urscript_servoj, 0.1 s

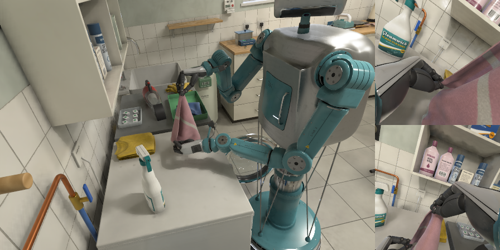R joints 34 13 -29 136 -2 -90 53, 496 -91 1162, 53 36 -77, 85 -23 48, 0, tips 13 44 124, 22 48 125, 3 49 127. L joints 20 3 -43 83 -45 -26 142, 555 -49 941, 53 -82 -24, -84 -54 0, 0, tips 14 -44 124, 22 -49 125, 4 -47 125. Torso joints 376. Base. Camera 584 782 1555, -9 -84 -53, -98 17 -10
servoj([0.5967, 0.2185, -0.5055, 2.3682, -0.0412, -1.5677, 0.9263]) # right
rq_move(255) # right
set_thumb([0.013, 0.044, 0.124]) # right
set_index([0.022, 0.048, 0.125]) # right
set_middle([0.003, 0.049, 0.127]) # right
servoj([0.3543, 0.0553, -0.7477, 1.4430, -0.7927, -0.4561, 2.4707]) # left
rq_move(255) # left
set_thumb([0.014, -0.044, 0.124]) # left
set_index([0.022, -0.049, 0.125]) # left
set_middle([0.004, -0.047, 0.125]) # left
set_torso([0.376])
set_base([0.000, 0.000, 0.0000])

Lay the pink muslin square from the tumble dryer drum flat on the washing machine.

servoj([0.5910, 0.2209, -0.4985, 2.3685, -0.0369, -1.5572, 0.9294]) # right
set_thumb([0.019, 0.075, 0.108]) # right
set_index([0.018, 0.027, 0.114]) # right
set_middle([0.005, 0.035, 0.118]) # right
servoj([0.3779, 0.0986, -0.7777, 1.4748, -0.7164, -0.4784, 2.4292]) # left
set_thumb([0.019, -0.076, 0.107]) # left
set_index([0.018, -0.027, 0.114]) # left
set_middle([0.005, -0.039, 0.120]) # left
